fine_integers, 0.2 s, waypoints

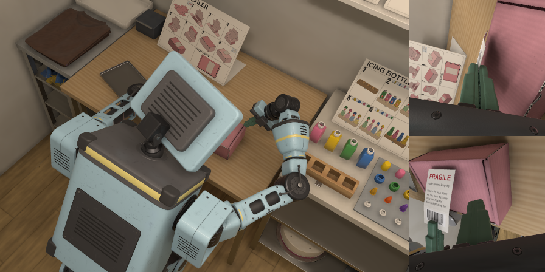R 590 -119 149, -17 56 -81, 5 -82 -57, 0. L 522 -11 160, 87 5 -50, -50 -2 -87, 0. Base. Camera -383 -457 1445, 51 28 -81, 56 -83 7
59023,-11932,14901,-25263,-1299,2013,0,52178,-1103,15977,-16119,15358,-8802,12,0,0,0

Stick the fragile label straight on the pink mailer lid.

59514,-8072,13501,-25264,-1294,2001,4,51230,-1106,13976,-16122,15353,-8816,26,1,11,0
